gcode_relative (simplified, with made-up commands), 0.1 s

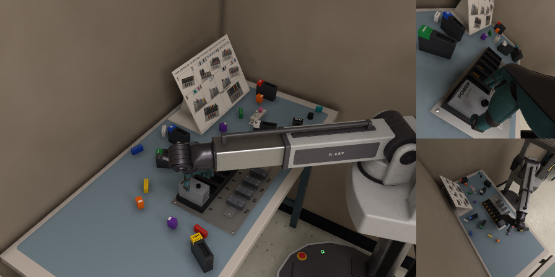R 653 128 113, 2 2 -100, -30 -95 -2, 73, tips 15 4 122, 21 91 122, 4 92 123, -12 92 120, -28 92 103. Base. Camera 386 1069 1142, 17 -74 -65, -97 -24 1

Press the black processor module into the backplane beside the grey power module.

G91 G1 X-0.3 Y0.1 Z10.3
